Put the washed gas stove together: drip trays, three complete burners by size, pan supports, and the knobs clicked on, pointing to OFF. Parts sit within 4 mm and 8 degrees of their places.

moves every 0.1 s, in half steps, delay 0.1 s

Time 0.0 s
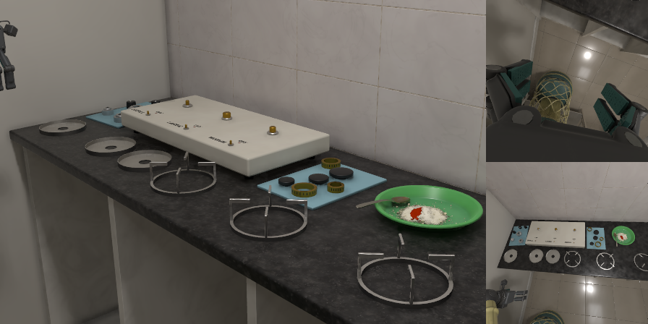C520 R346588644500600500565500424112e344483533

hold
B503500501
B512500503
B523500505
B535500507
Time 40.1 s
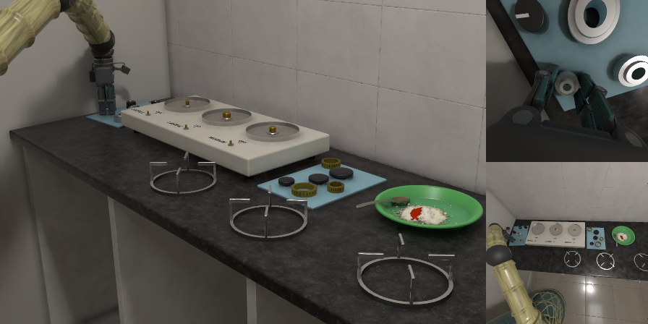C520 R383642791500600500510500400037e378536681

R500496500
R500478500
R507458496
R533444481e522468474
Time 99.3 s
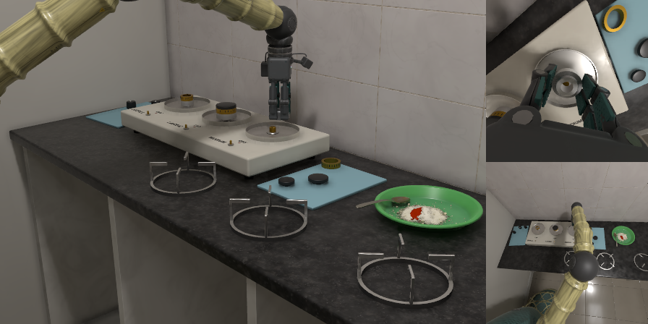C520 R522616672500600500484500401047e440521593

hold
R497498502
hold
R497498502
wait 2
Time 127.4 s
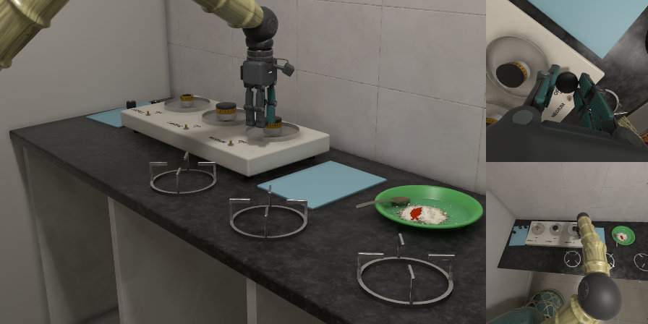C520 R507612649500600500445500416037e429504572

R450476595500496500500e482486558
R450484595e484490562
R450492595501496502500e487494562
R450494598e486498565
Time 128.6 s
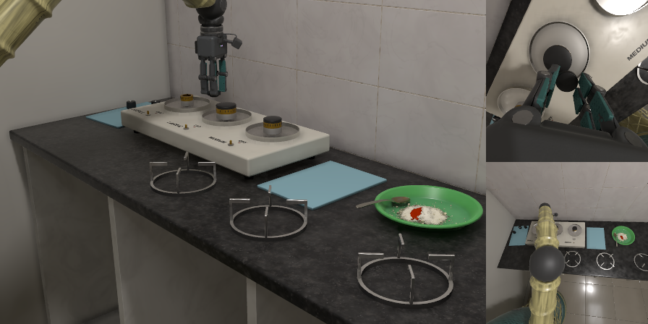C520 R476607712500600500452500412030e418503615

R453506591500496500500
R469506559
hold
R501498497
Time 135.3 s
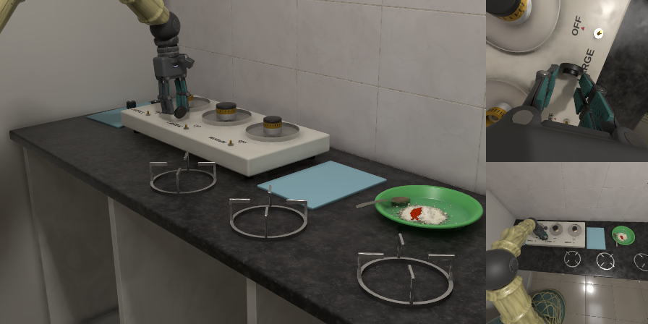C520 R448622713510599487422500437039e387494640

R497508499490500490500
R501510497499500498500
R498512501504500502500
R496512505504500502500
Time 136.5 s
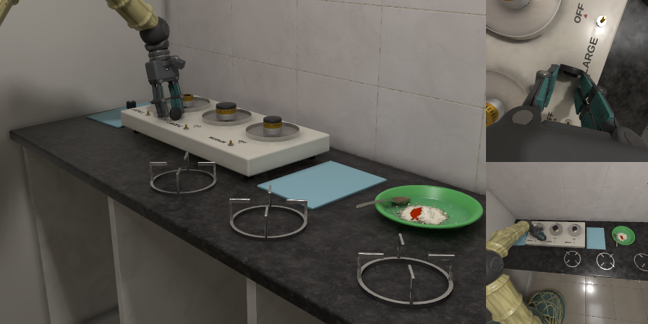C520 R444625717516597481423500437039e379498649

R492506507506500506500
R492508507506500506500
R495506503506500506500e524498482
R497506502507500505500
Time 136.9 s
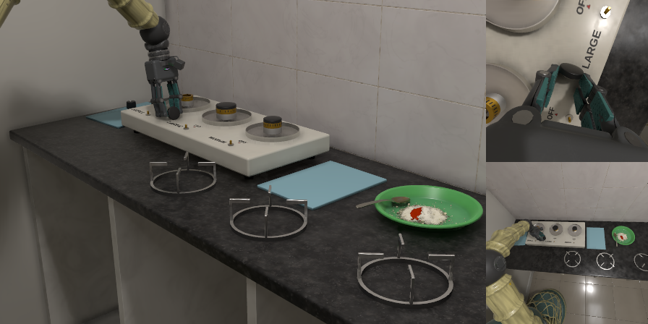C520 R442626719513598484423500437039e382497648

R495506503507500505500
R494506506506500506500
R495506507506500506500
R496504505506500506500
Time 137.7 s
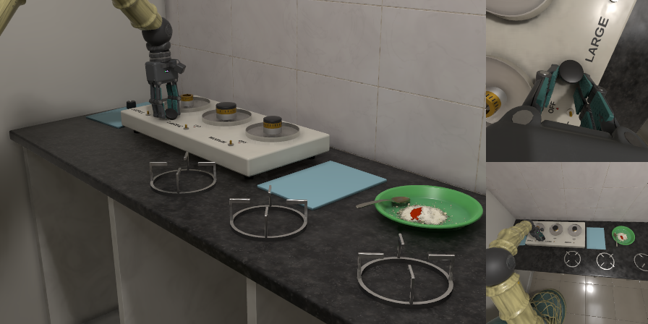C520 R441627721506600492423500437039e388497642

R498502504506500506500
R497504502506500506500
R498506501505500504500
R498504501504500502500
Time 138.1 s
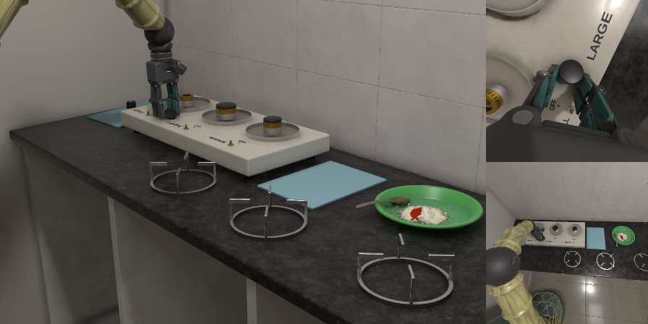C520 R441627721503600497423500437039e392497639

hold
hold
hold
R500504500501500502515
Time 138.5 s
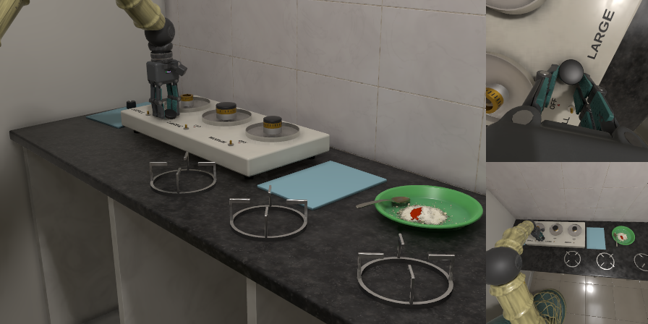C520 R440627721502600498423500437039e392497639

hold
R500504500500500500500
hold
R502498495
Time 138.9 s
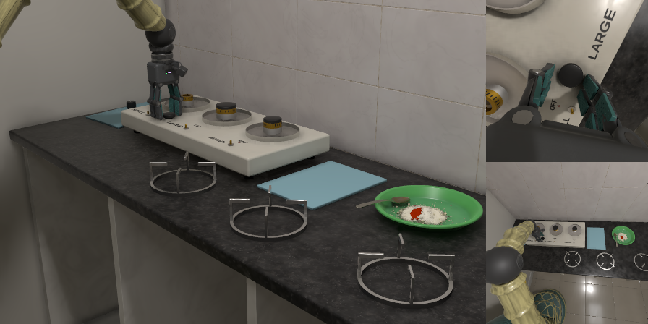C520 R441628721501600498423500437054e393497639

R507496489501500502500
R513494486504500502500
R514492485
R509494488501500502500
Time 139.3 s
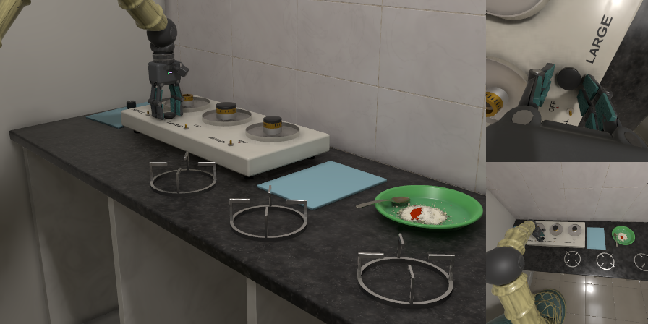C520 R442627720501600500423500437054e394496636

R504496495
R502500499
hold
hold
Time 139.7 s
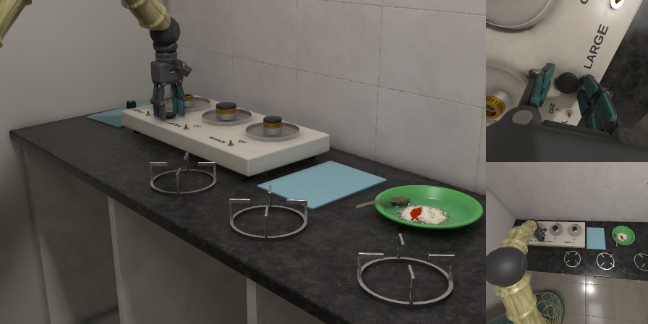C520 R443626718500600500423500437054e396496635

R498498501500500500476
hold
hold
hold
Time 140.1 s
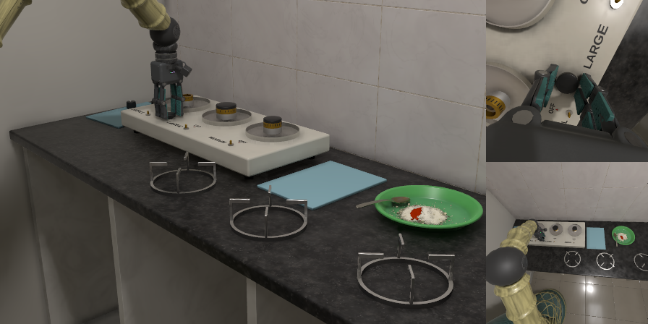C520 R443626718500600500423500437038e396496635

R500490500
R500474500
R506454515500496500500
R517442541500490500500e506504499
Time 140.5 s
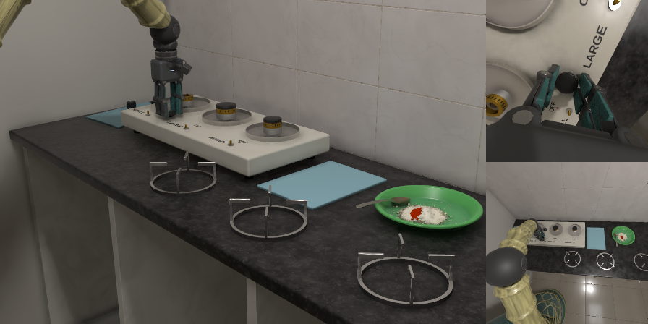C520 R443624718500600500423500437037e395495634

R528446565500486500500e518522515
R535458581500482500500e523538533
R538472591500480500500
R537486594502480499500
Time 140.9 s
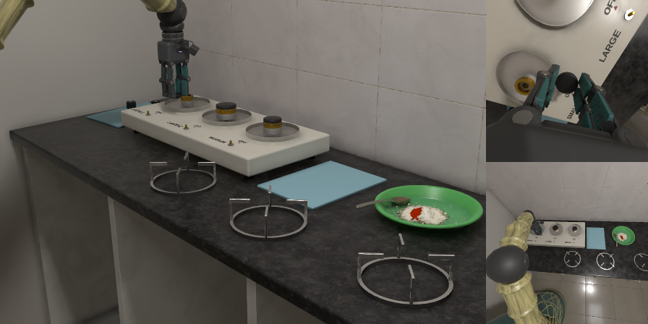C520 R449612730500600500429499429037e398499637

R534498580502482499500
R524502558502486499500
R513500534502492499500
R503500514
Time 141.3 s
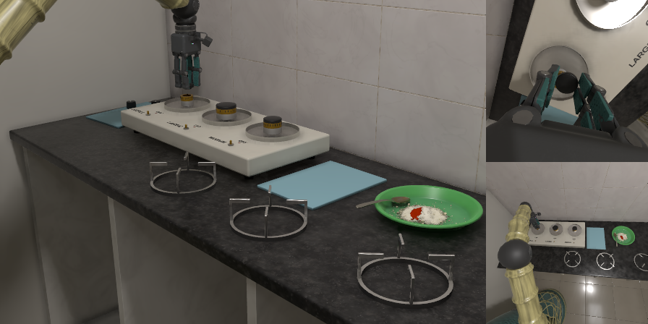C520 R456611747499600500439499421037e402511648

hold
R500500500
hold
R497502502
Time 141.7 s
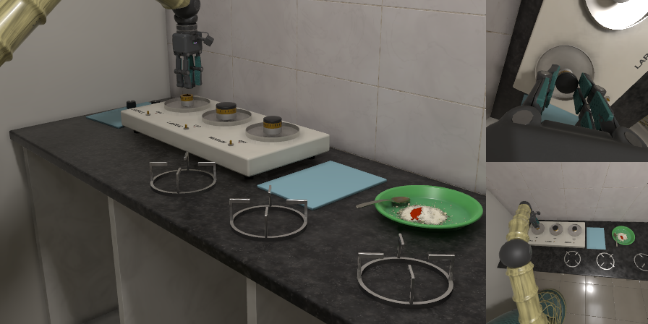C520 R457611749500600500440500420037e402513649

R490506506
R486514508
R488520507
R493524504
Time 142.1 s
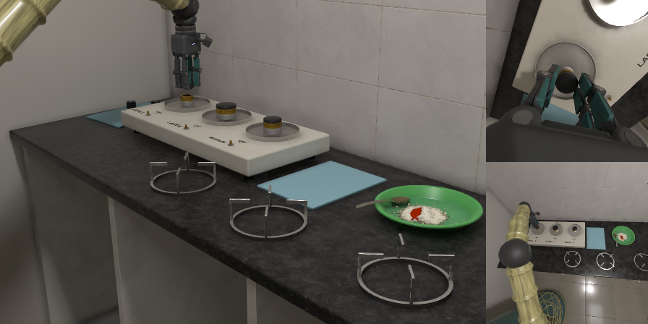C520 R455612750500600500440500420037e402513650

R499522503e510510501
R500518500
R500516500
R499512498
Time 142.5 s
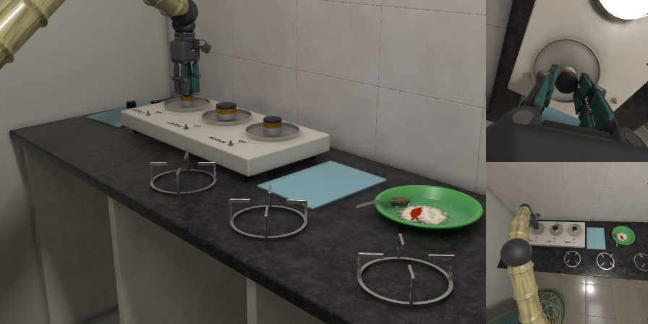C520 R454617750500600500440500420037e403515651

hold
hold
R500502500500500500514
hold
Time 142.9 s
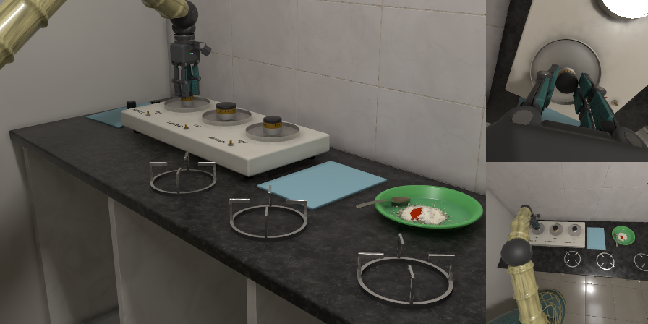C520 R454619750500600500440500420037e403515651

hold
hold
R500494500
R499478498
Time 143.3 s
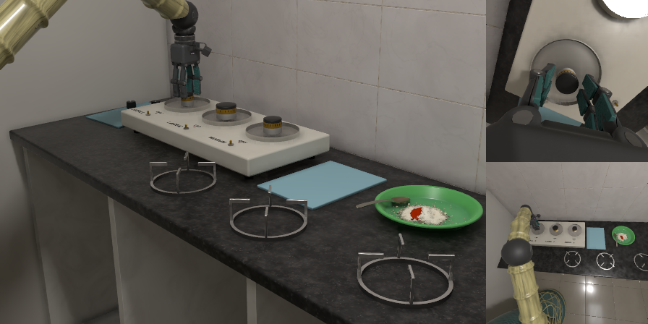C520 R454619750500600500440500420052e403516651

R500460491500498500468
R506452458500494500500
R513458421500490500500
R520474397500486500500
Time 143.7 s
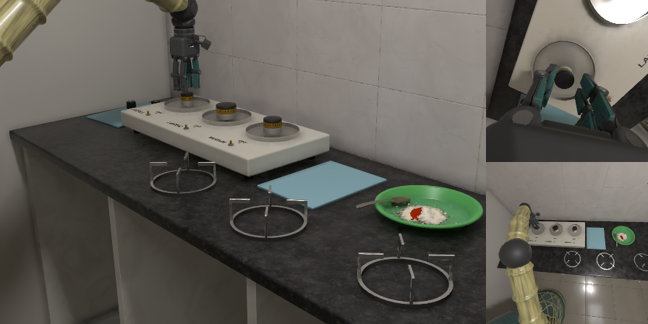C520 R455612747500600500441500419033e403511647

R520490390500486500500e522450409
R518504391498486501500e527460409
R517510389498484501500
R517512389498484501500
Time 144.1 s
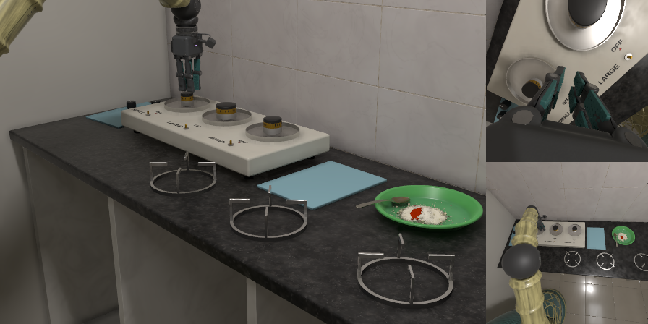C520 R459609724500600501450501413020e406500629

R519512388500486500500
R520512390500486500500e521480412
R518512391498486501500e521486412
R518514391498486501500e520488413
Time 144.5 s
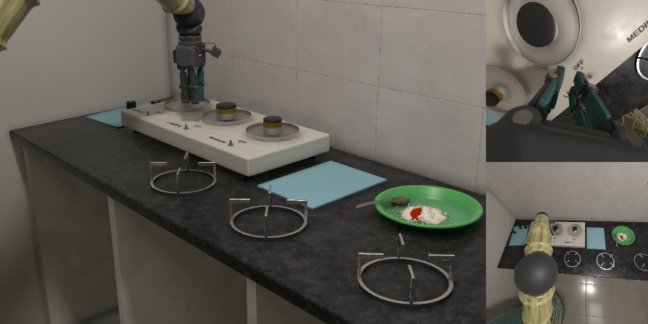C520 R463612700500600501460501408020e410494610

R518512391498486501500e516488415
R518512391498486501500e514490411
R518512391500486500500e512494412
R520514390499486498500e509498410
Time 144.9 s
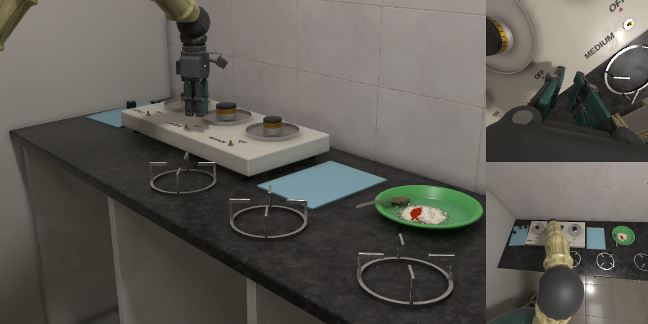C520 R467615676500600501470501405020e414492590

R518512391497486499500e508502413
R518514391498484501500
R519518392498484501500
R519524395499486498500e506510418
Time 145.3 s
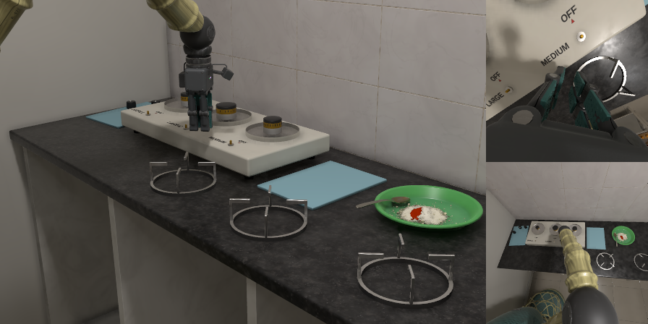C520 R471619652500600501481501402020e416492570

R517528401499488498500e506514421
R512524420498490501500
R510518444498494501500
R506508474
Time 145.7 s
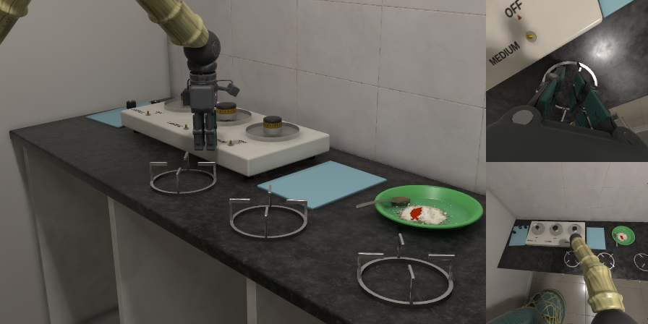C520 R474624633500600501490501401020e418495553

R502502495497498499500
hold
hold
R499516498
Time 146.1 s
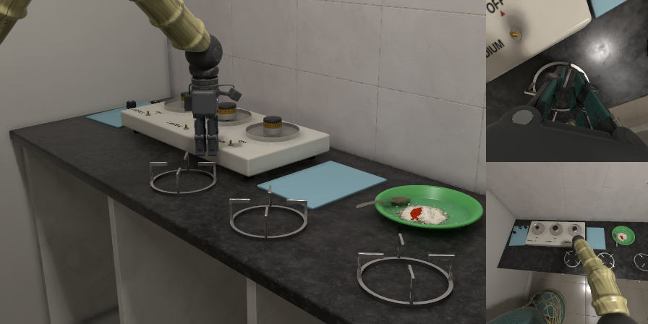C520 R475626628500600500493500400020e418495551

R497532499
R498538501e518514511
R500534500
R499522498
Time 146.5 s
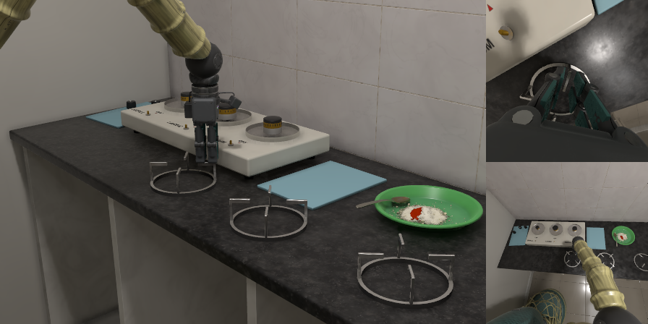C520 R475631627500600500492500400020e420497553

hold
hold
R498498501
R498500501500500500480
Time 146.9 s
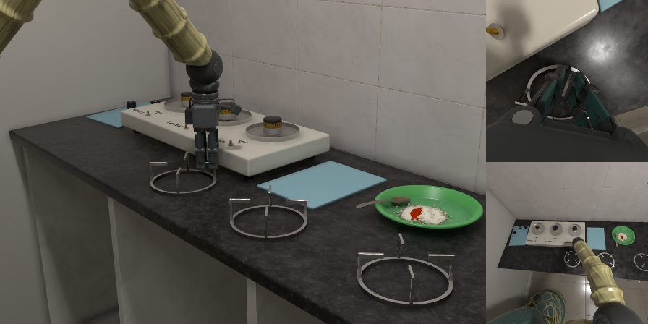C520 R475634627500600500492500400020e421498554

hold
hold
hold
R498496501
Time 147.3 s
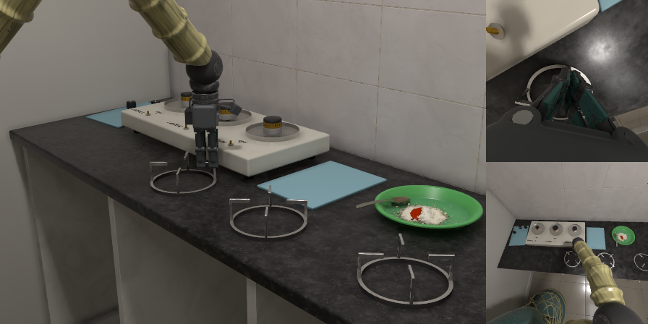C520 R475634627500600500492500400005e421498554

R500480500
R499456503
R501424511e475482475
R505404520e472480479
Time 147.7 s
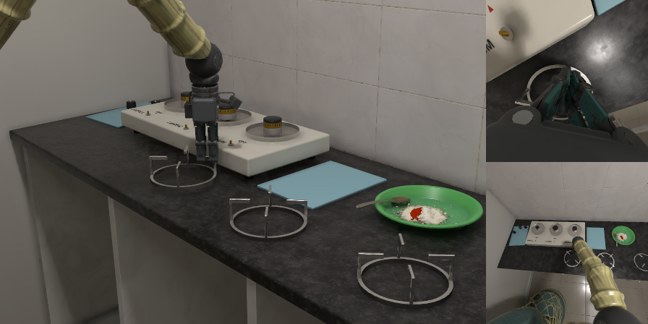C520 R475628628500600500492500400005e419496553

R511402540e478482498
R517414559
R524434578
R528448590e513500564
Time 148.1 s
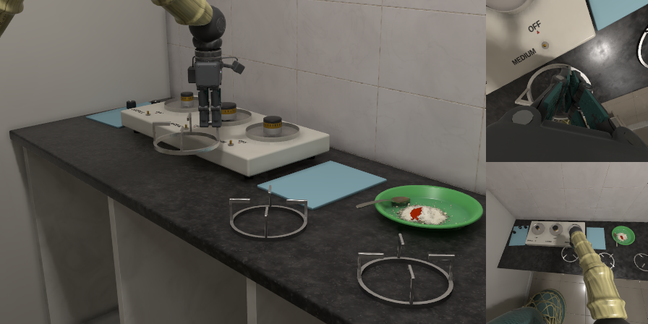C520 R479609637500600500492500400005e414492553

R528464597e521510573
R529474601502502499500e522514579
R530480602e522518584
R530480602e522520587
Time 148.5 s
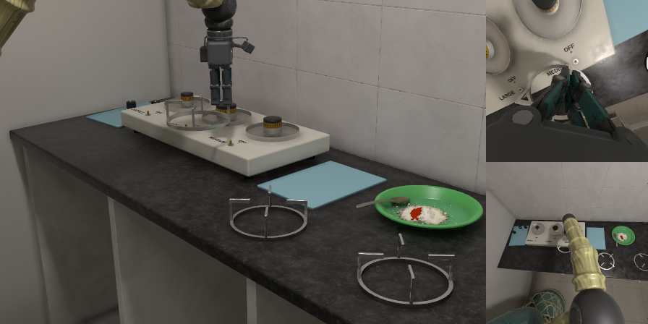C520 R485602658500600500491500400005e418493569

R530480602e520524588
R530480602e520528588
R531484604e519534590
R531490604502502499500e518540593
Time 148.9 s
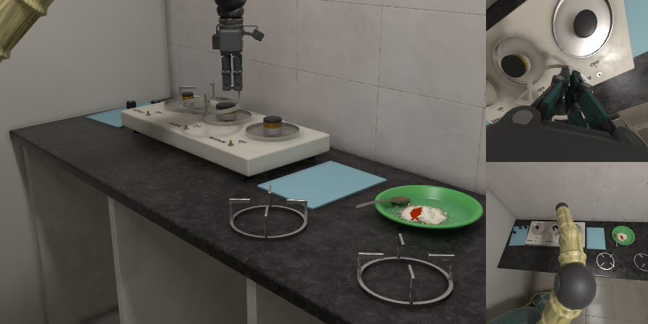C520 R492598680500600500491500400005e422498588

R530500605
R529510601
R526526591
R523542577500502500500
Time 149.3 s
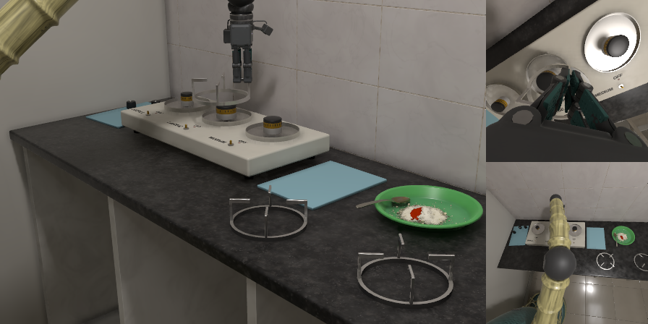C520 R499599702500600500490500400005e426508609

R513550543
R505544513
R501522497
R498504497
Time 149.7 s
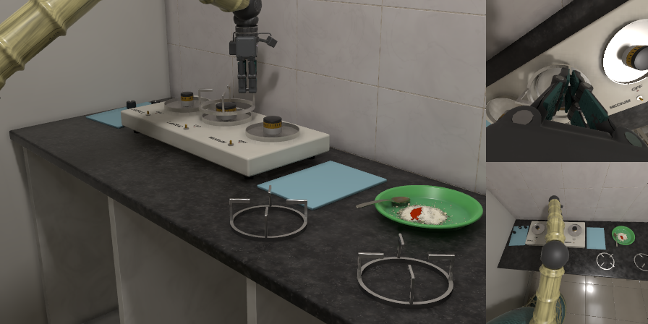C520 R502609710500600500489500401005e428517621

hold
R497498499501500502500
R499498498e509504492
R499504498
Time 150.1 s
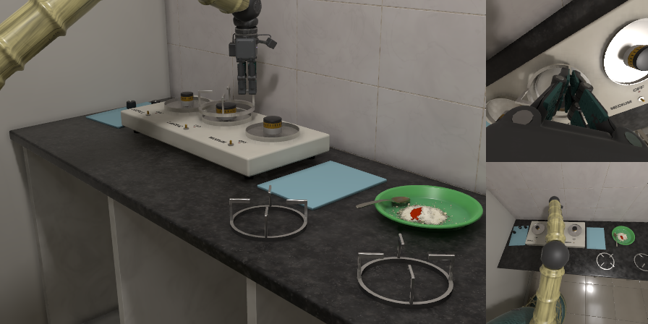C520 R501609710500600500490500401005e428517621

R499512498
R499516498499498503500
R499514498
R499516498
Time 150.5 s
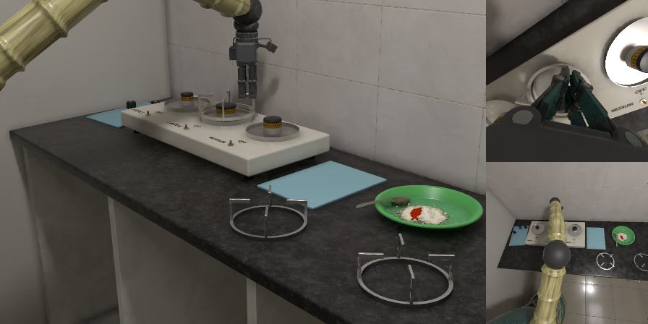C520 R501612710500600500490500400005e430518620

R497516499
R498514501
R498510501
R497506499
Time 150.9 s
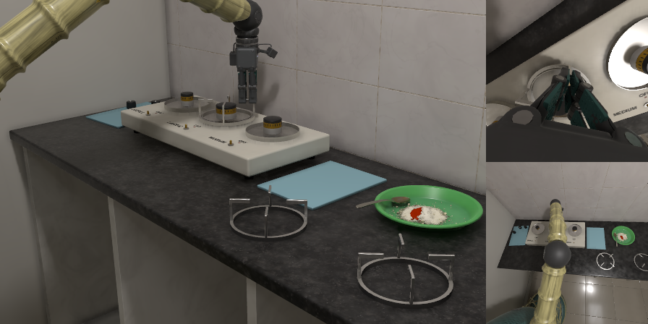C520 R501616710500600500490500400005e430520621

hold
hold
hold
R500502500500500500512
hold
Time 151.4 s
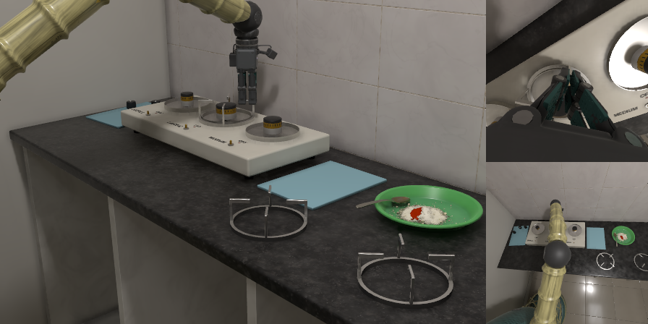C520 R501616710500600500490500400005e430520621

hold
R498498501
R498496501
R498490501
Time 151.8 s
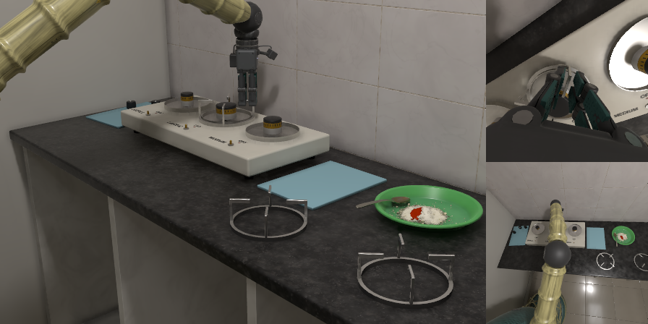C520 R501617710500600500490500400018e431520621

R500482500
R500466496500502500500
R499454487500504500503
R500456459500512500500
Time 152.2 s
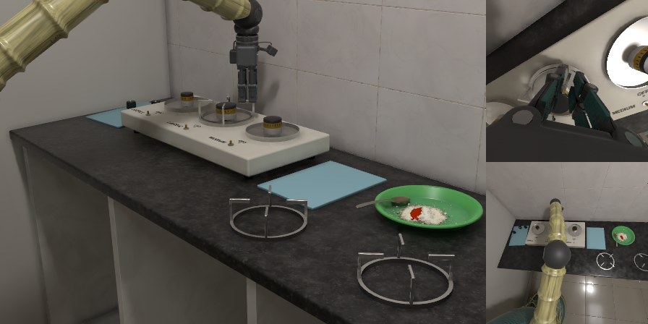C520 R501613709499600500490500401018e430519620

R502468427500520500500e495460438
R505482403500528500500e495456422
R506490393500530500500e491456420
R506498389500532500500e489460424
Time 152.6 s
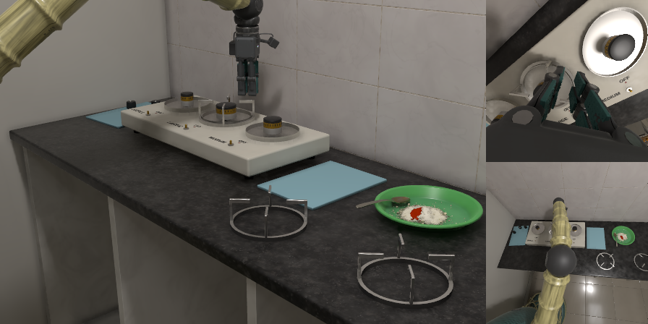C520 R502606696500600501476501403021e428510609

R504504390498532501500e489466428
R505510391498532501500e489470432
R506514389498532501500e489472435
R504514390498532501500e488476438
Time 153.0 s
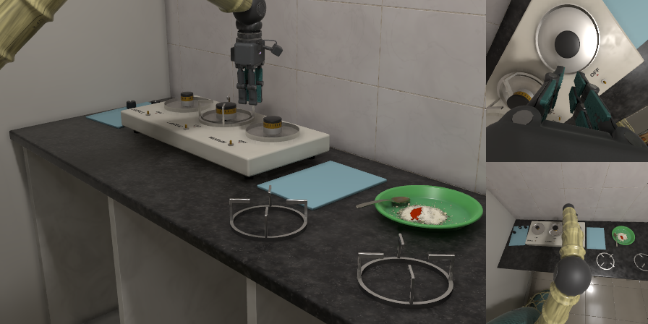C520 R503607672500600501454501411021e426502592

R503514392497530499500e486480439
R505516391497530499500
R506516393500532500500
R505514391500532500500
